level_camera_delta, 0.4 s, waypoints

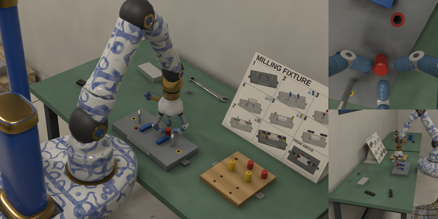R 60 1144 1419, -1 100 0, 84 0 54, 32, tips 0 -25 132, 21 12 132, -20 12 132. Base. Camera 1196, 2 60 80, 100 -4 0

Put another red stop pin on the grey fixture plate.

R562458466500521500512t500496500i506504500m495503500 B500499500
